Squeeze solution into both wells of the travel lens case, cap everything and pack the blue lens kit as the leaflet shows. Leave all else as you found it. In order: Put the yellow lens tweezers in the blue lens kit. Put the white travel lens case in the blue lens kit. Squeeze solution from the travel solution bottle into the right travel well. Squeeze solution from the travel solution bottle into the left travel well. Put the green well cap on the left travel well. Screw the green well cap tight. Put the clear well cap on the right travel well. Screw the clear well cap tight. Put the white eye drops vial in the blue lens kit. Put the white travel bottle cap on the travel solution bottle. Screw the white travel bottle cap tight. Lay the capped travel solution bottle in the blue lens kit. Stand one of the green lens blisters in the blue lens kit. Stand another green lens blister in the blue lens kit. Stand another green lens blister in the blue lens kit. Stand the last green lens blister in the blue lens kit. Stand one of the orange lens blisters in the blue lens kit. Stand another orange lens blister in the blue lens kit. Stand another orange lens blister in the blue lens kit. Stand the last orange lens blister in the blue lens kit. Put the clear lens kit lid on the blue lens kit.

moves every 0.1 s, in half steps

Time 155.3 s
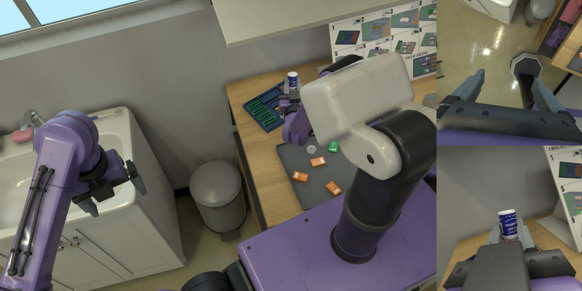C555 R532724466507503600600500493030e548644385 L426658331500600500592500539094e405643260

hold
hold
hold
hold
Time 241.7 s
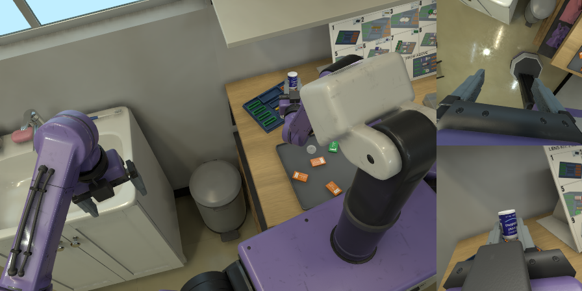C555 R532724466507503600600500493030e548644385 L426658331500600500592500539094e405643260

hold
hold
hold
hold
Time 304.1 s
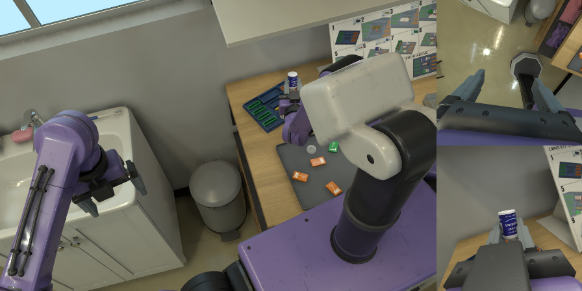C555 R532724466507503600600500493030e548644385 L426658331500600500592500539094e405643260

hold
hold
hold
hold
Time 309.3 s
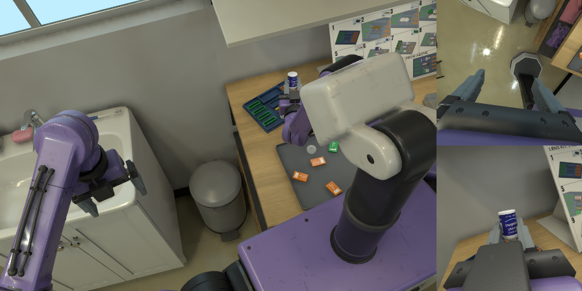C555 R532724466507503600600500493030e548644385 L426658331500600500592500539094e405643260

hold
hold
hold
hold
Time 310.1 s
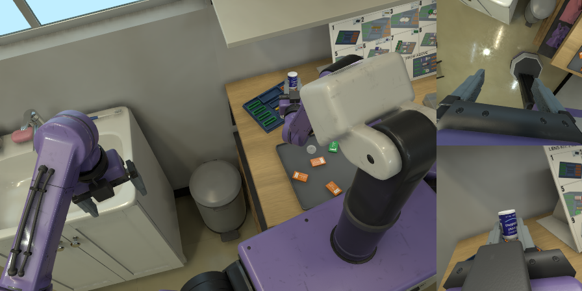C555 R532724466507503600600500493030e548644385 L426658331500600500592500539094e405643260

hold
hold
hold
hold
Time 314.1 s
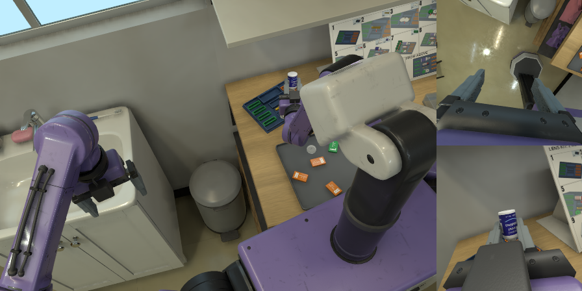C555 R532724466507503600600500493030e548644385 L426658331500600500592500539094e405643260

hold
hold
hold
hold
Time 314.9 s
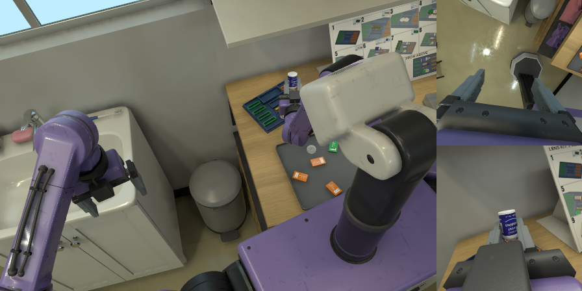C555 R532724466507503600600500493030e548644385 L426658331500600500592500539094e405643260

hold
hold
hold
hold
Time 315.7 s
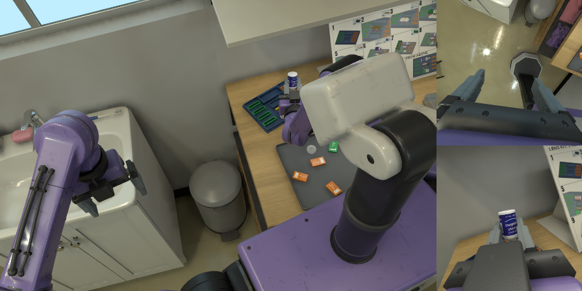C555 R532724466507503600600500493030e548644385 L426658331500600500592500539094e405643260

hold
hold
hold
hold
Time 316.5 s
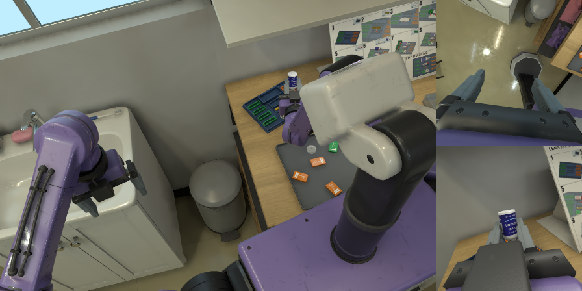C555 R532724466507503600600500493030e548644385 L426658331500600500592500539094e405643260

hold
hold
hold
hold
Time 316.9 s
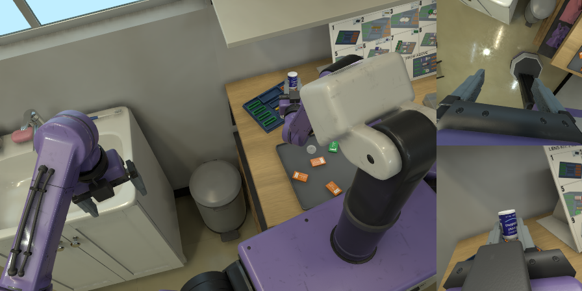C555 R532724466507503600600500493030e548644385 L426658331500600500592500539094e405643260

hold
hold
hold
hold
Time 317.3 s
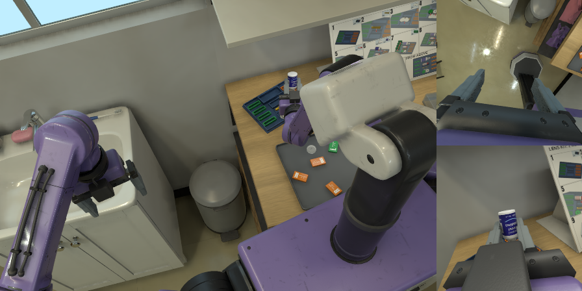C555 R532724466507503600600500493030e548644385 L426658331500600500592500539094e405643260

hold
hold
hold
hold
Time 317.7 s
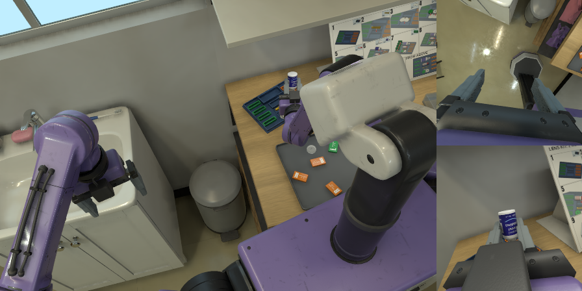C555 R532724466507503600600500493030e548644385 L426658331500600500592500539094e405643260

hold
hold
hold
hold
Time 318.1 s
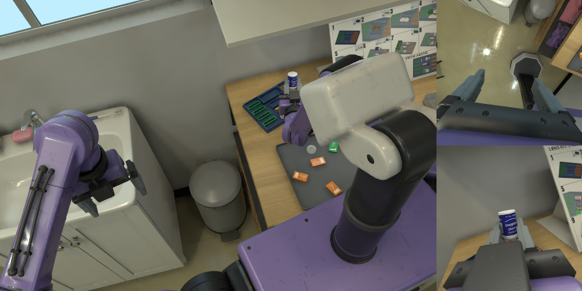C555 R532724466507503600600500493030e548644385 L426658331500600500592500539094e405643260

hold
hold
hold
hold
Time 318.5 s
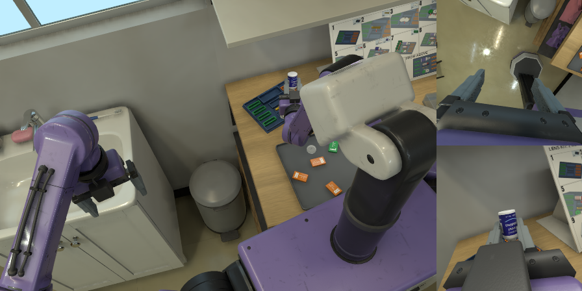C555 R532724466507503600600500493030e548644385 L426658331500600500592500539094e405643260

hold
hold
hold
hold
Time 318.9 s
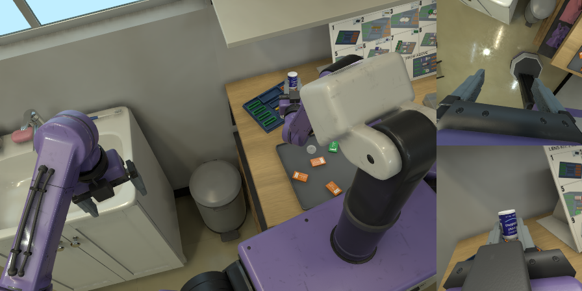C555 R532724466507503600600500493030e548644385 L426658331500600500592500539094e405643260

hold
hold
hold
hold
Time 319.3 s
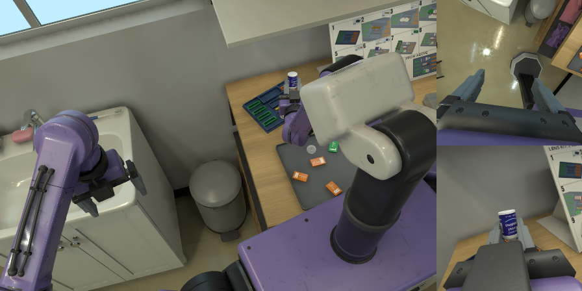C555 R532724466507503600600500493030e548644385 L426658331500600500592500539094e405643260

hold
hold
hold
hold
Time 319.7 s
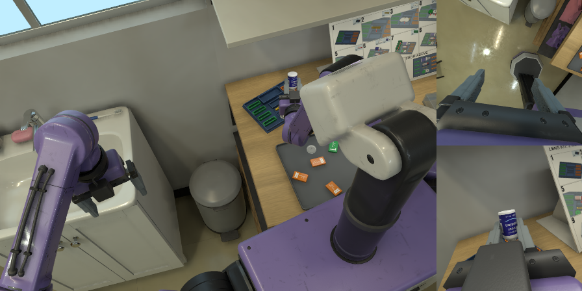C555 R532724466507503600600500493030e548644385 L426658331500600500592500539094e405643260

hold
hold
hold
hold
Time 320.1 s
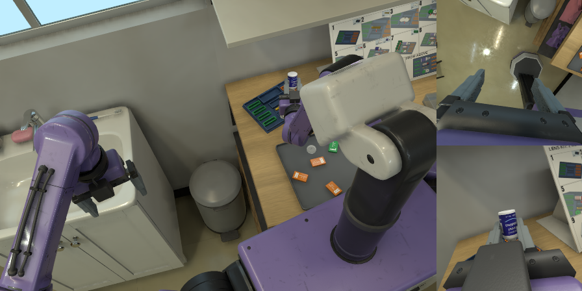C555 R532724466507503600600500493030e548644385 L426658331500600500592500539094e405643260

hold
hold
hold
hold
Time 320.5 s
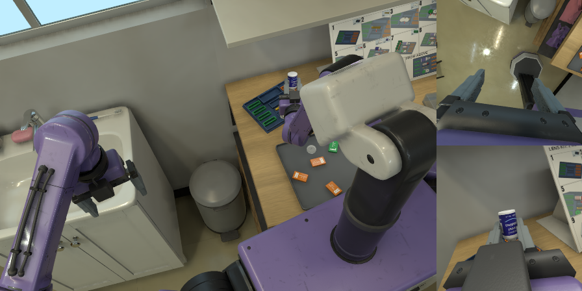C555 R532724466507503600600500493030e548644385 L426658331500600500592500539094e405643260

hold
hold
hold
hold
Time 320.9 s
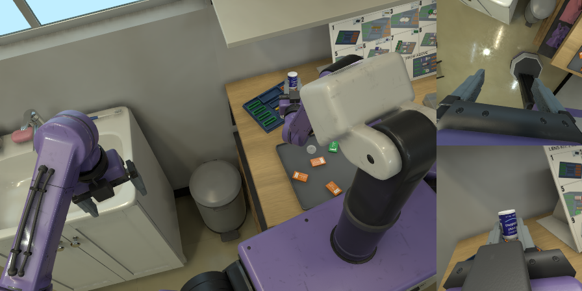C555 R532724466507503600600500493030e548644385 L426658331500600500592500539094e405643260

hold
hold
hold
hold
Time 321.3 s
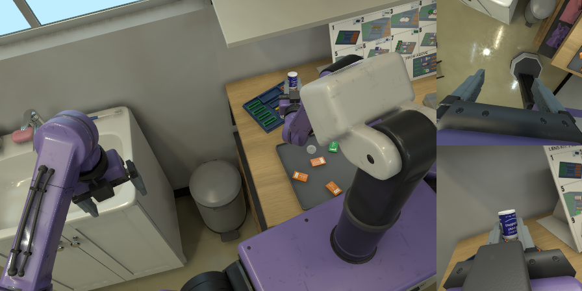C555 R532724466507503600600500493030e548644385 L426658331500600500592500539094e405643260

hold
hold
hold
hold
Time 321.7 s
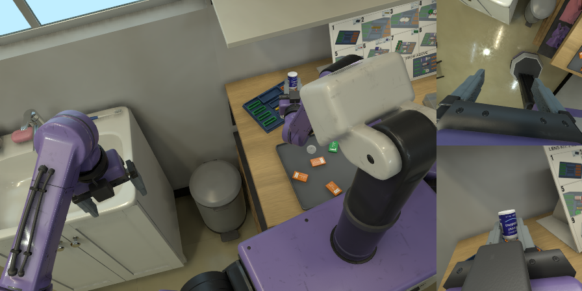C555 R532724466507503600600500493030e548644385 L426658331500600500592500539094e405643260

hold
hold
hold
hold
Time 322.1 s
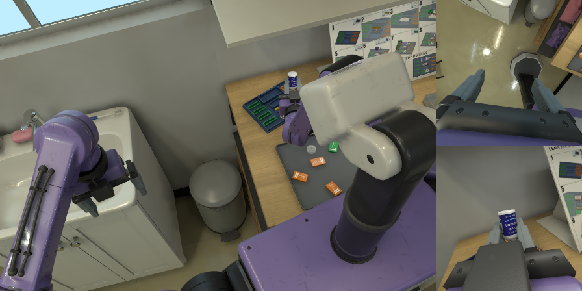C555 R532724466507503600600500493030e548644385 L426658331500600500592500539094e405643260

hold
hold
hold
hold
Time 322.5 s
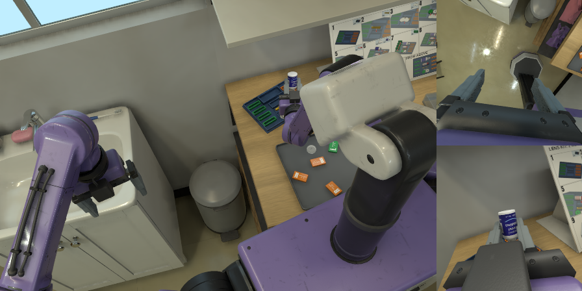C555 R532724466507503600600500493030e548644385 L426658331500600500592500539094e405643260

hold
hold
hold
hold
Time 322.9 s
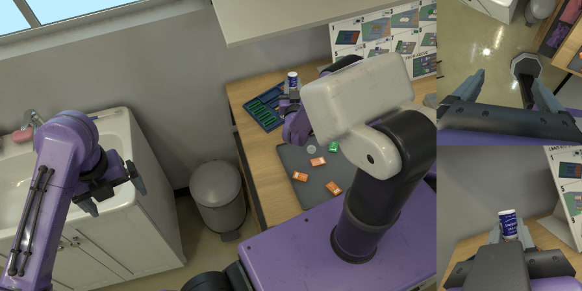C555 R532724466507503600600500493030e548644385 L426658331500600500592500539094e405643260

hold
hold
hold
hold
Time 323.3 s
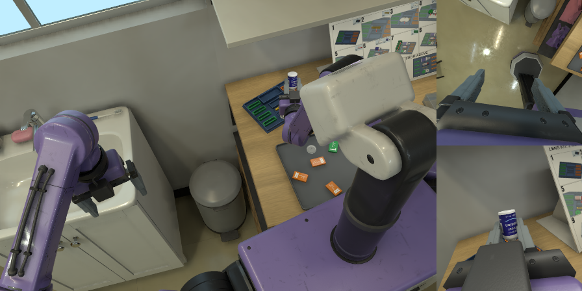C555 R532724466507503600600500493030e548644385 L426658331500600500592500539094e405643260

hold
hold
hold
hold
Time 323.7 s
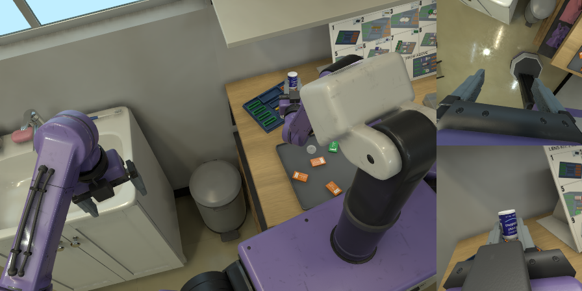C555 R532724466507503600600500493030e548644385 L426658331500600500592500539094e405643260

hold
hold
hold
hold
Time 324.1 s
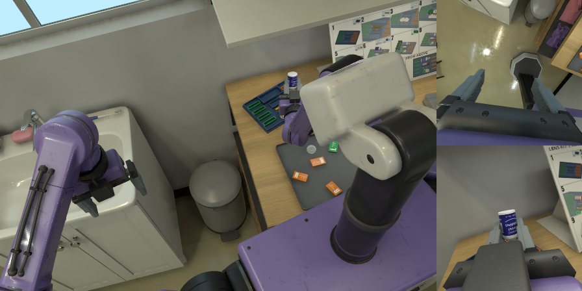C555 R532724466507503600600500493030e548644385 L426658331500600500592500539094e405643260

hold
hold
hold
hold
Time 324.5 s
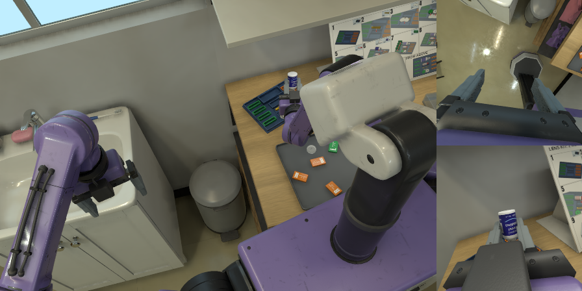C555 R532724466507503600600500493030e548644385 L426658331500600500592500539094e405643260

hold
hold
hold
hold
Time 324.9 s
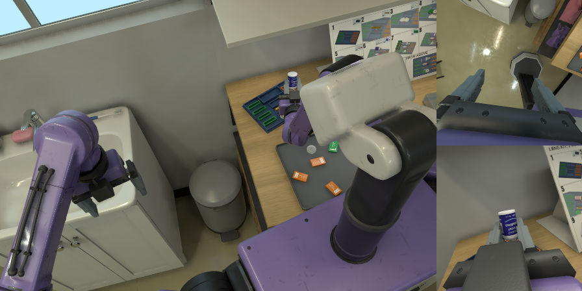C555 R532724466507503600600500493030e548644385 L426658331500600500592500539094e405643260

hold
hold
hold
hold
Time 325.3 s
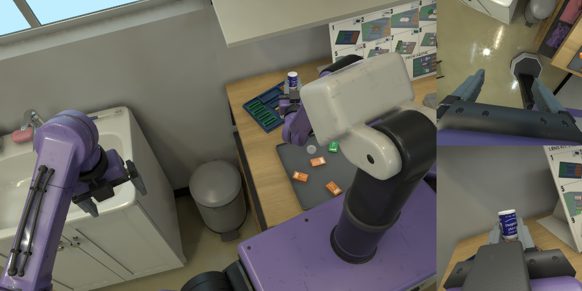C555 R532724466507503600600500493030e548644385 L426658331500600500592500539094e405643260

hold
hold
hold
hold
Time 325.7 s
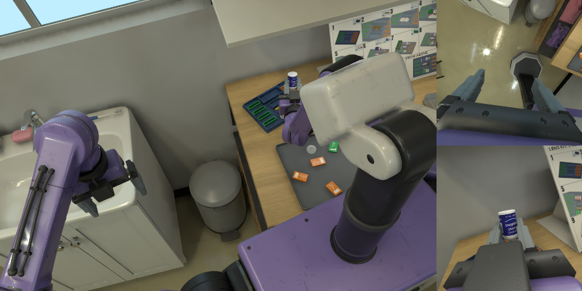C555 R532724466507503600600500493030e548644385 L426658331500600500592500539094e405643260

hold
hold
hold
hold
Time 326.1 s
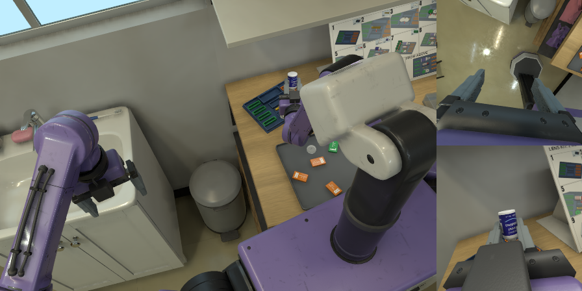C555 R532724466507503600600500493030e548644385 L426658331500600500592500539094e405643260

hold
hold
hold
hold
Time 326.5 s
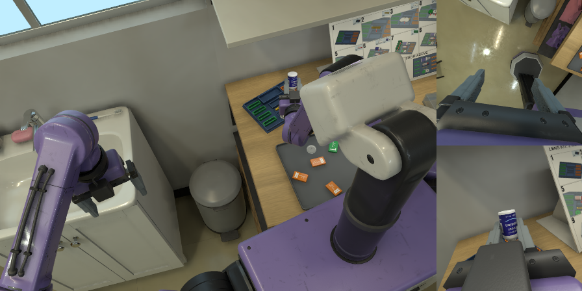C555 R532724466507503600600500493030e548644385 L426658331500600500592500539094e405643260

hold
hold
hold
hold
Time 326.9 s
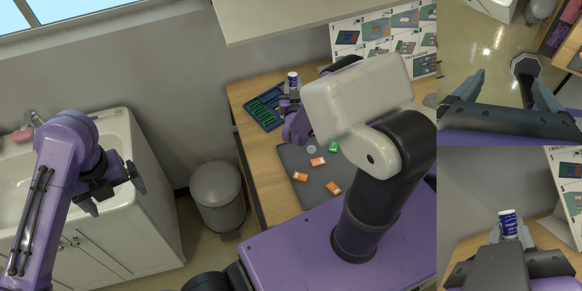C555 R532724466507503600600500493030e548644385 L426658331500600500592500539094e405643260

hold
hold
hold
hold
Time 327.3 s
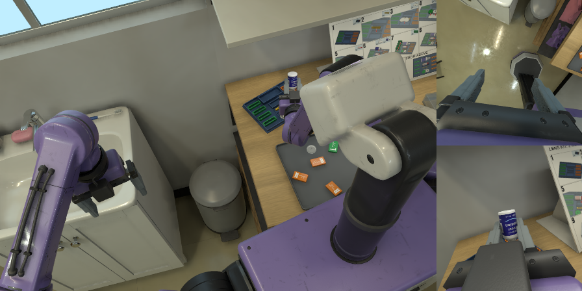C555 R532724466507503600600500493030e548644385 L426658331500600500592500539094e405643260

hold
hold
hold
hold
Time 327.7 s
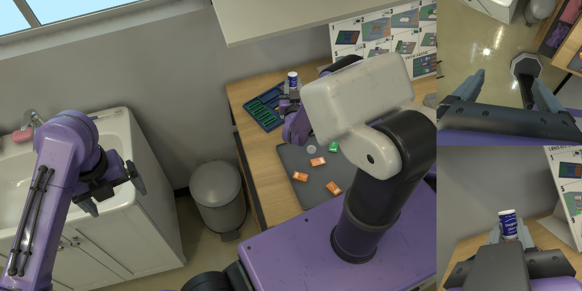C555 R532724466507503600600500493030e548644385 L426658331500600500592500539094e405643260

hold
hold
hold
hold
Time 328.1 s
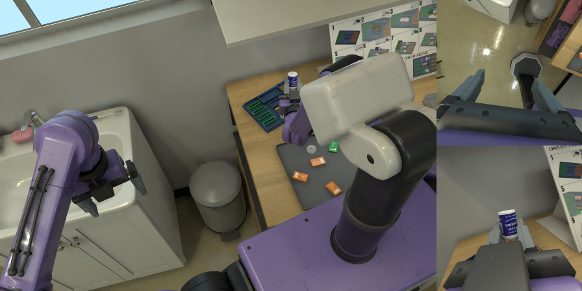C555 R532724466507503600600500493030e548644385 L426658331500600500592500539094e405643260

hold
hold
hold
hold
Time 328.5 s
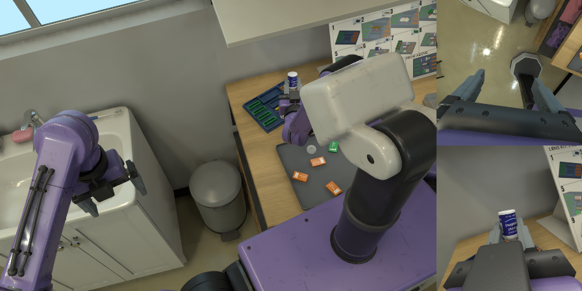C555 R532724466507503600600500493030e548644385 L426658331500600500592500539094e405643260

hold
hold
hold
hold
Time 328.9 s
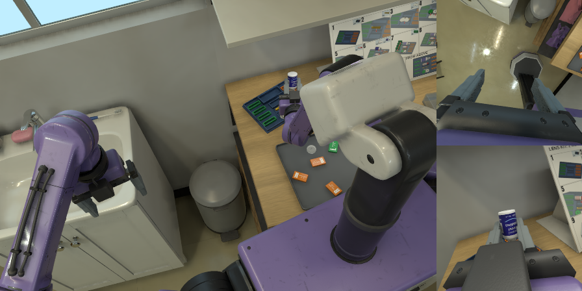C555 R532724466507503600600500493030e548644385 L426658331500600500592500539094e405643260

hold
hold
hold
hold
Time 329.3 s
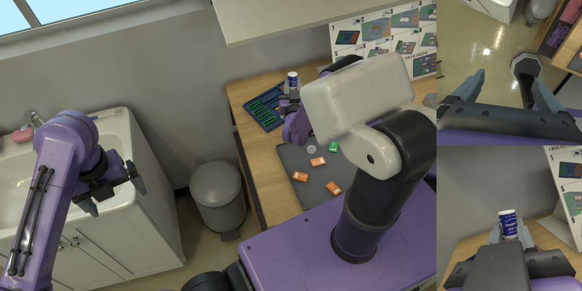C555 R532724466507503600600500493030e548644385 L426658331500600500592500539094e405643260

hold
hold
hold
hold
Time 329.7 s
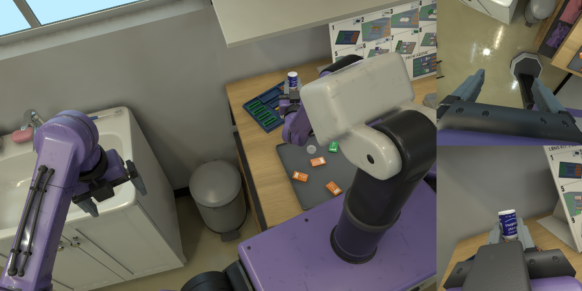C555 R532724466507503600600500493030e548644385 L426658331500600500592500539094e405643260

hold
hold
hold
hold
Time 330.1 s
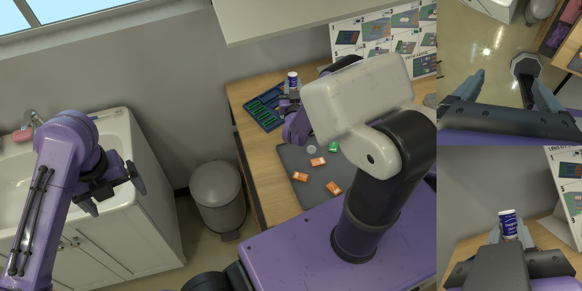C555 R532724466507503600600500493030e548644385 L426658331500600500592500539094e405643260

hold
hold
hold
hold
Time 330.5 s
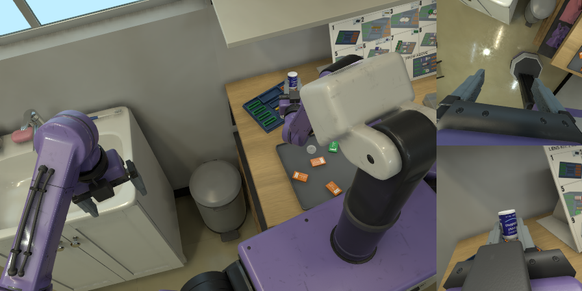C555 R532724466507503600600500493030e548644385 L426658331500600500592500539094e405643260

hold
hold
hold
hold
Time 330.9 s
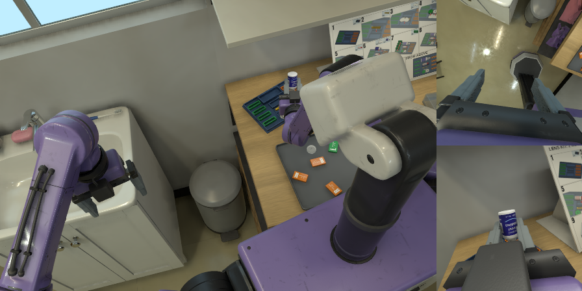C555 R532724466507503600600500493030e548644385 L426658331500600500592500539094e405643260

hold
hold
hold
hold
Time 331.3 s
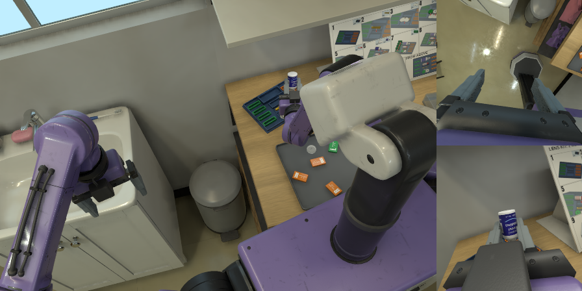C555 R532724466507503600600500493030e548644385 L426658331500600500592500539094e405643260

hold
hold
hold
hold
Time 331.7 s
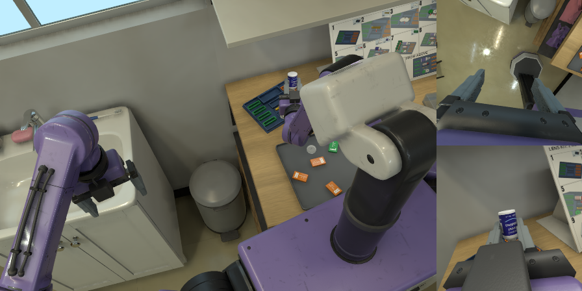C555 R532724466507503600600500493030e548644385 L426658331500600500592500539094e405643260

hold
hold
hold
hold
